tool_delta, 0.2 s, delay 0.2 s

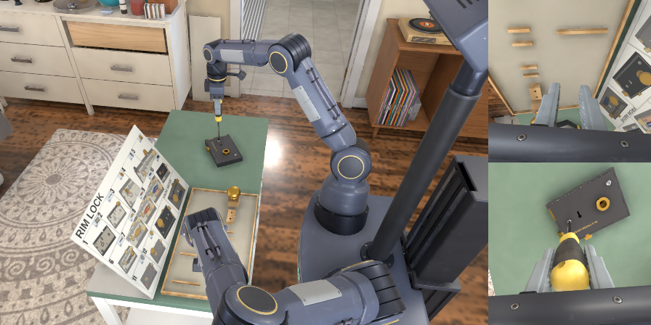R -78 767 1087, 0 100 -1, 0 -1 -100, 33. L -92 832 577, -9 86 51, -97 -19 14, 22. Base. Camera 948, 2 69 72, 100 -3 0

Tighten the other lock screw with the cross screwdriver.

R499501504500500606467 L500500500 B500500500
